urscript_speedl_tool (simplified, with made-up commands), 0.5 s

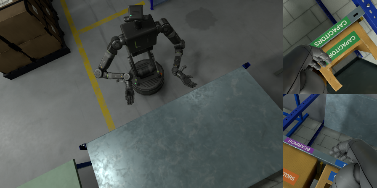R -269 1222 376, 0 -18 -98, 0 98 -18, 91, tips 15 -6 124, 21 100 125, 4 100 125, -13 100 121, -28 99 105. L 333 1262 561, 44 -74 -51, -48 -67 56, 72, tips 15 -3 125, 21 -90 125, 4 -90 125, -12 -91 122, -27 -91 109. Base. Camera 2123, -11 94 34, 99 12 0

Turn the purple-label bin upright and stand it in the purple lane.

right: speedl(in_tool([0.005, 0.004, 0.004, -0.01, 0.00, 0.00]), a=5)
right: rq_move(13)
right: set_thumb([0.000, 0.000, 0.000])
right: set_index([0.000, 0.000, 0.000])
right: set_middle([0.000, 0.000, 0.000])
right: set_ring([0.000, 0.000, 0.000])
right: set_little([0.000, 0.000, 0.000])
left: speedl(in_tool([-0.006, 0.000, 0.001, 0.00, 0.00, 0.00]), a=5)
left: rq_move(63)
left: set_thumb([0.000, 0.000, 0.000])
left: set_index([0.000, 0.000, 0.000])
left: set_middle([0.000, 0.000, 0.000])
left: set_ring([0.000, 0.000, 0.000])
left: set_little([0.000, 0.000, 0.000])
set_base([0.072, -0.191, -0.400])
